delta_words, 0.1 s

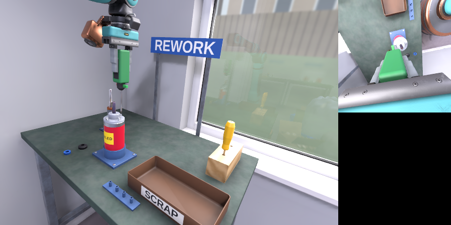R -157 59 594, 0 100 -1, -58 -1 -81, 42. Camera 1168, 3 32 95, 100 -9 0

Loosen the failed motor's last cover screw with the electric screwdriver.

R right 33 up 32 near 2 tipaway 0 close 10
